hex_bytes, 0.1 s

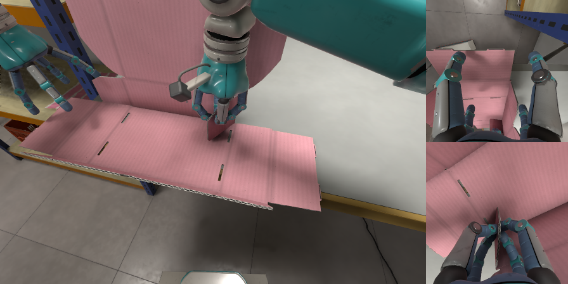R 10 261 270, -5 100 0, -7 -1 100, 0, tips 0 -4 119, 11 0 119, 0 9 119, -8 0 118. L -318 259 352, 29 96 -1, -51 16 84, 126, tips 0 73 123, 72 0 123, 0 -73 123, -72 0 123. Base. Head 1 51. Camera 1094, 0 78 63, 100 0 0

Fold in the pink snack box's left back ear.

800800800800800800FFF8008008008008008008008008008008008008A37287FC80A809800005800800800800800800800800800800800800800800800800800
